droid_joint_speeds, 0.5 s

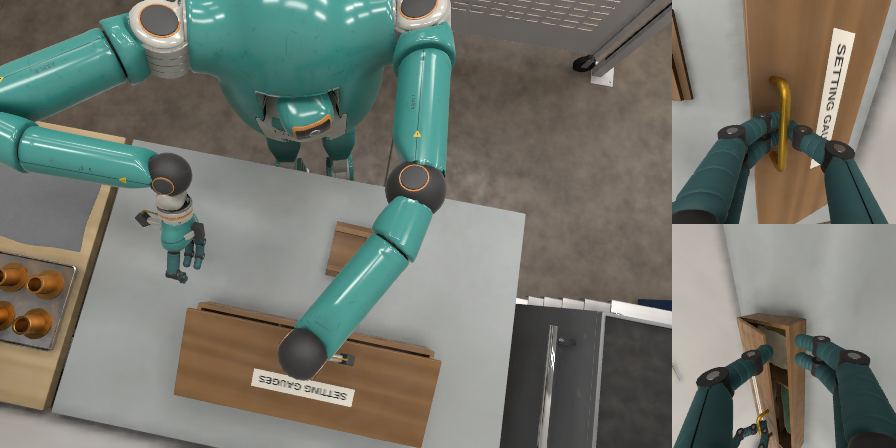R joints 103 82 -86 141 57 -82 -78, 450 -248 1025, 62 -16 -77, -74 19 -64, 23, tips 0 -21 146, 12 19 146, -12 19 146. L joints 112 20 -88 42 -78 80 29, 632 -3 1006, 16 -3 -99, 95 -25 16, 0, tips 0 6 145, 12 -4 146, -12 -3 146. Torso joints 470. Base. Camera 502 54 1804, -17 1 -99, 5 100 0

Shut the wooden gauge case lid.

[0.00, 0.00, 0.00, 0.00, 0.00, 0.00, 0.00, 0.82, 0.000, 0.000, 0.000, 0.000, 0.000, 0.000, 0.000, 0.000, 0.000, -0.04, 0.01, -0.01, 0.05, 0.01, -0.01, 0.04, 1.00, 0.000, 0.000, 0.000, 0.000, 0.000, 0.000, 0.000, 0.000, 0.000, 0.000, 0.000, 0.000, 0.000]
